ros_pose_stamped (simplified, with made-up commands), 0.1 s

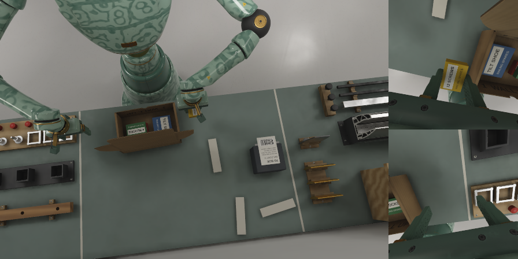R 435 -270 143, 1 1 -100, 0 -100 -1, 88. L 416 197 138, 0 0 -100, -3 -100 0, 39. Base. Camera 757 143 1160, -24 4 -97, 19 98 0
right_pose: {position: {x: 0.4351, y: -0.2700, z: 0.1430}, orientation: {x: -1.000, y: 0.002, z: -0.005, w: 0.003}}
right_gripper: {position: 0.0884}
left_pose: {position: {x: 0.4158, y: 0.1974, z: 0.1376}, orientation: {x: -1.000, y: 0.016, z: 0.000, w: 0.000}}
left_gripper: {position: 0.0393}
base: {forward: 0.0000, left: 0.0000, turn_left: 0.000}

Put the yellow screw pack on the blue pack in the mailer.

right_pose: {position: {x: 0.4349, y: -0.2699, z: 0.1431}, orientation: {x: -1.000, y: 0.002, z: -0.005, w: 0.003}}
left_pose: {position: {x: 0.4174, y: 0.1443, z: 0.1381}, orientation: {x: -1.000, y: 0.012, z: 0.001, w: -0.003}}
left_gripper: {position: 0.0367}
base: {forward: 0.0001, left: 0.0000, turn_left: 0.000}
